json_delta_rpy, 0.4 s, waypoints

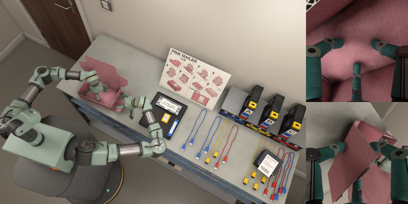R 449 -214 81, 7 71 -70, 7 70 71, 51, tips 0 -35 147, 29 16 146, -29 16 146. L 499 -22 18, 0 -1 -100, 11 99 -1, 60, tips 0 38 146, 33 -18 146, -33 -20 147. Base. Camera -84 -607 1492, 39 13 -91, 30 -95 0

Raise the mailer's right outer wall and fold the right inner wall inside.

{"right": {"position": {"x": 5.7, "y": 51.7, "z": 36.0}, "rotation": {"roll": -12.6, "pitch": 1.3, "yaw": 0.0}, "grip": 0.34, "thumb": {"thumb_x": 0.0, "thumb_y": 3.7, "thumb_z": -0.9}, "index": {"index_x": 0.1, "index_y": 0.5, "index_z": -0.1}, "middle": {"middle_x": -0.4, "middle_y": 0.6, "middle_z": 0.0}}, "left": {"position": {"x": -1.9, "y": 2.8, "z": -8.0}, "rotation": {"roll": 0.6, "pitch": 0.5, "yaw": -0.1}, "thumb": {"thumb_x": 0.0, "thumb_y": -0.9, "thumb_z": 1.0}, "index": {"index_x": 3.7, "index_y": 1.3, "index_z": 2.2}, "middle": {"middle_x": 1.0, "middle_y": 1.3, "middle_z": 1.1}}}
